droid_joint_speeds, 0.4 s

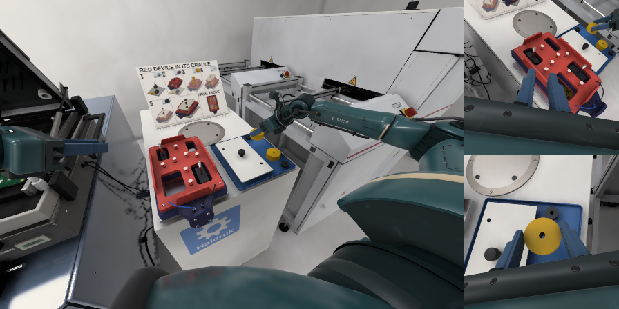R joints 69 78 -71 102 -98 45 5, 550 -382 86, 66 23 -71, 34 -94 0, 55. L joints 97 62 -82 125 -95 45 20, 468 101 228, 53 -65 -55, -77 -64 1, 20. Torso joints 379. Base. Head -27 40. Camera 105 -38 426, 68 -34 -65, -45 -89 0

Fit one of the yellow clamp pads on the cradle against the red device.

[0.21, -0.38, 0.14, 0.13, -0.04, 0.39, 0.12, 0.59, 0.00, 0.00, 0.00, 0.00, 0.00, 0.00, 0.00, 0.82, 0.000, 0.000, 0.000, 0.000, 0.00, 0.00]
